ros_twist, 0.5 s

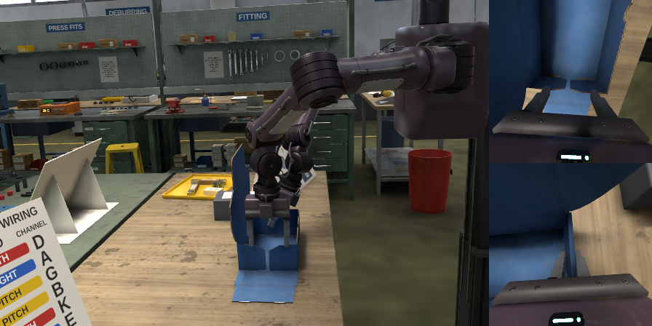R 487 -124 46, 42 1 -91, 1 -100 -1, 18. L 472 135 87, 0 -1 -100, -100 -1 0, 79. Base. Camera 348 1326 575, 14 -96 -23, -99 -14 -5

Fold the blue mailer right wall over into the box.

right_twist: {linear: {x: -0.001, y: -0.001, z: -0.047}, angular: {x: -0.02, y: 0.00, z: 0.00}}
right_gripper: {position: 0.009}
left_twist: {linear: {x: 0.000, y: -0.001, z: 0.000}, angular: {x: 0.00, y: 0.00, z: 0.00}}
left_gripper: {position: 0.080}
cmd_vel: {linear: {x: 0.000, y: 0.000}, angular: {z: -0.002}}
